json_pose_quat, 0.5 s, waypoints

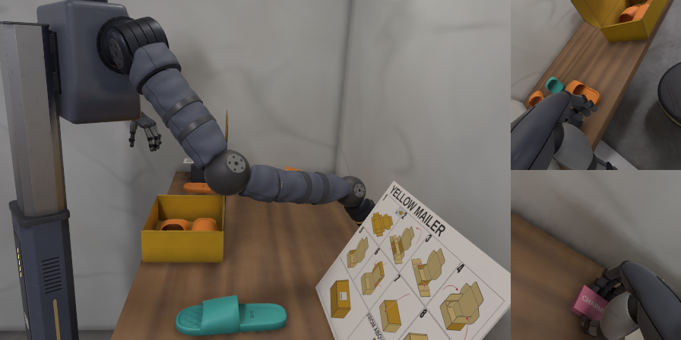R 545 -571 18, 0 0 -100, 76 -65 0, 36, tips 15 21 124, 21 72 125, 4 72 125, -12 72 122, -27 70 109. L 327 382 152, 0 0 -100, -42 91 0, 88, tips 16 5 125, 21 -98 125, 4 -98 125, -12 -98 122, -27 -97 106. Base. Camera -310 -1124 529, 59 75 -28, 79 -61 4
{"right": {"position": [0.545, -0.571, 0.018], "rotation": [0.001, -0.909, -0.417, -0.001], "gripper": 0.036, "thumb": [0.015, 0.021, 0.124], "index": [0.021, 0.072, 0.125], "middle": [0.004, 0.072, 0.125], "ring": [-0.012, 0.072, 0.122], "little": [-0.027, 0.070, 0.109]}, "left": {"position": [0.327, 0.382, 0.152], "rotation": [0.000, -0.214, 0.977, 0.001], "gripper": 0.088, "thumb": [0.016, 0.005, 0.125], "index": [0.021, -0.098, 0.125], "middle": [0.004, -0.098, 0.125], "ring": [-0.012, -0.098, 0.122], "little": [-0.027, -0.097, 0.106]}, "base": [0.000, 0.000, 0.000]}

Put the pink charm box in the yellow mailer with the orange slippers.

{"right": {"position": [0.540, -0.567, 0.076], "gripper": 0.021, "thumb": [0.015, 0.031, 0.122], "index": [0.021, 0.065, 0.124], "middle": [0.004, 0.070, 0.124], "ring": [-0.012, 0.069, 0.121], "little": [-0.027, 0.068, 0.109]}, "left": {"thumb": [0.015, 0.005, 0.125], "ring": [-0.012, -0.098, 0.121], "little": [-0.027, -0.099, 0.105]}}
